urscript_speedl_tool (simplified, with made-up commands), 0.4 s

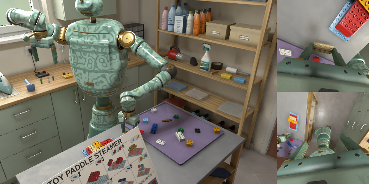R -487 393 1151, 0 100 0, -94 0 35, 110. L -59 775 1030, -1 100 0, -83 -1 55, 63. Base. Camera 838, 0 45 89, 100 1 0

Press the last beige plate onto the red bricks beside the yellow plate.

right: speedl(in_tool([0.000, 0.000, 0.000, 0.00, 0.00, 0.00]), a=5)
right: rq_move(0)
left: speedl(in_tool([0.208, 0.140, 0.006, 0.01, 0.00, 0.68]), a=5)
left: rq_move(132)
set_base([0.000, 0.000, 0.000])
